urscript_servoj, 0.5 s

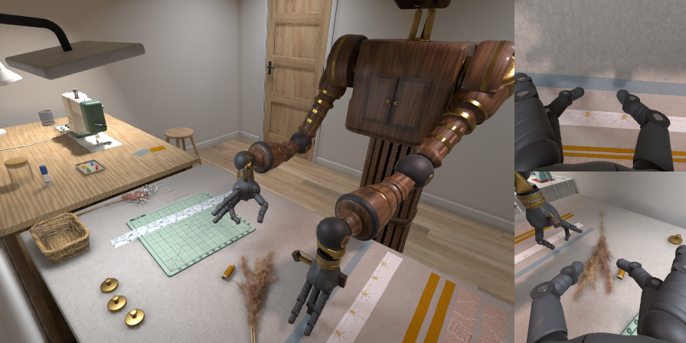R joints 10 16 88 71 -57 28, 646 -193 157, 61 68 -41, 74 -67 0, 50, tips 0 -35 145, 23 103 129, 0 33 146, -23 103 129. L joints 42 -14 41 -11 -84 11, 660 86 31, 1 0 -100, -100 -1 -1, 50, tips 0 35 145, 23 -100 132, 0 -32 146, -23 -100 132. Torso joints 814. Camera 1168 295 687, -67 -59 -46, -67 74 3
servoj([0.1765, 0.2871, 1.5370, 1.2312, -1.0008, 0.4952]) # right
rq_move(154) # right
set_thumb([0.000, -0.035, 0.145]) # right
set_index([0.023, 0.103, 0.129]) # right
set_middle([0.000, 0.033, 0.146]) # right
set_ring([-0.023, 0.103, 0.129]) # right
servoj([0.7331, -0.2406, 0.7227, -0.1837, -1.4603, 0.1892]) # left
rq_move(155) # left
set_thumb([0.000, 0.035, 0.145]) # left
set_index([0.023, -0.100, 0.132]) # left
set_middle([0.000, -0.032, 0.146]) # left
set_ring([-0.023, -0.100, 0.132]) # left
set_torso([0.814])

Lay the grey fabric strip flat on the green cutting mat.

set_middle([0.000, 0.032, 0.147]) # right
servoj([0.7251, -0.2447, 0.7042, -0.1852, -1.4542, 0.1867]) # left
rq_move(154) # left
set_index([0.023, -0.103, 0.128]) # left
set_middle([0.000, -0.032, 0.147]) # left
set_ring([-0.023, -0.103, 0.128]) # left
